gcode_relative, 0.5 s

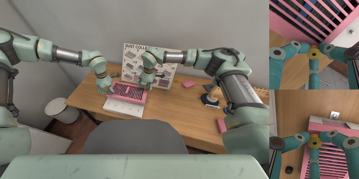R 501 -79 102, 0 0 -100, -83 56 0, 18, tips 0 -16 146, 15 9 145, -14 9 146. L 465 178 101, 0 0 -100, -59 -81 0, 17, tips 0 16 145, 14 -8 145, -15 -9 146. Base. Head 0 52. Camera 104 1 589, 61 0 -79, 0 -100 0

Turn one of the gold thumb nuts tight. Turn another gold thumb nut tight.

T1 G91 G1 X-0.1 Y-0.4 Z0.0 A0.0 B-0.1 C-60.0 S2.4
T1 M100 (thumb) 0.0 -1.1 0.1
T1 M100 (index) 0.8 0.1 1.0
T1 M100 (middle) -1.2 0.7 1.1
T2 G91 G1 X0.4 Y0.2 Z-0.1 A-0.1 B0.2 C-58.7 S2.6
T2 M100 (thumb) 0.0 0.6 0.2
T2 M100 (index) 0.1 -0.5 0.5
T2 M100 (middle) 0.3 -0.5 -0.5
